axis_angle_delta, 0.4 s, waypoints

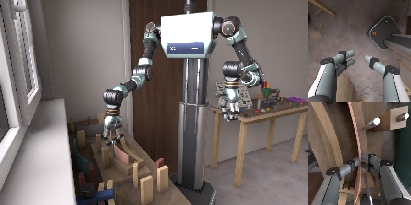R 586 -188 893, 5 -4 -100, 81 -58 6, 0, tips 0 -7 144, 12 8 145, -12 8 145. L 305 299 1017, 0 -1 -100, -75 -66 1, 23, tips 0 21 145, 12 -19 146, -12 -19 146. Base. Camera 1252 404 1320, -85 -46 -25, -48 88 -1

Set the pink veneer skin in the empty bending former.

right position: -0.1 -0.2 -0.2; thumb: 0.0 1.6 -0.8; index: 0.0 -1.3 -0.5; middle: 0.0 -1.3 -0.6
left position: 0.0 0.0 0.0; rotation: 0.70 -0.72 -0.01 0.1; gripper: 2.4; thumb: 0.0 0.1 0.0; index: 0.0 0.0 0.0; middle: 0.0 0.0 0.0
base: 0.0 0.0 0.0
